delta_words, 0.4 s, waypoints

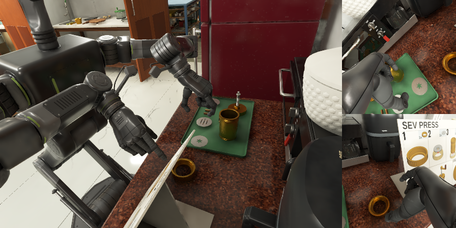R -75 382 412, 54 84 8, 31 -11 -94, 59, tips 15 -4 125, 15 97 126, 6 44 74, -10 40 66, -21 39 60. L 50 388 558, 0 100 1, -88 -1 47, 39, tips 15 -10 117, 15 -84 117, 7 -43 74, -10 -40 66, -22 -39 59. Base. Camera 513, -6 57 82, 99 10 0

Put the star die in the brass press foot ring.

R left 37 down 88 away 22 tipaway 8 cw 18 tipright 14 open 1t500500500i500500500m500500500r500500500l501500500 L down 83 near 4 ccw 1 open 1t500501500i500499500m500500500r500499499l501500500 B500500500
